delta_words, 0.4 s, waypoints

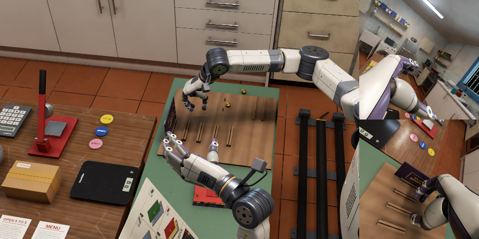R 22 1142 1208, 18 98 -3, -94 18 29, 30, tips 15 25 125, 24 69 126, 6 69 125, -10 40 66, -21 39 60. L -2 817 748, -19 11 98, 93 34 14, 96, tips 15 12 123, 21 -106 124, 4 -106 125, -13 -107 122, -28 -104 102. Base. Camera 1304, -3 71 71, 100 4 0

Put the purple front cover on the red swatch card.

R left 53 down 2 away 61 tipaway 25 ccw 20 tipleft 10 open 1t500500500i500500500m500500500r500500499l500500500 B500500500
